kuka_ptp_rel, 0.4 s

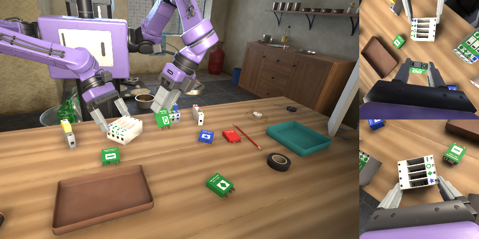R joints 103 16 73 106 56 57 36, 478 110 41, 38 43 -82, 75 -66 0, 89. L joints 141 18 7 77 30 -83 57, 572 243 133, -5 -41 -91, -66 70 -28, 44. Torso joints 623. Camera 1096 146 382, -85 25 -47, 24 97 7

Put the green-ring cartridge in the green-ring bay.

R: GRIP(78.0)
L: PTP_REL {A1 -11.69, A2 -0.20, A3 8.42, A4 -6.40, A5 15.54, A6 -21.94, A7 21.22}
L: GRIP(30.0)
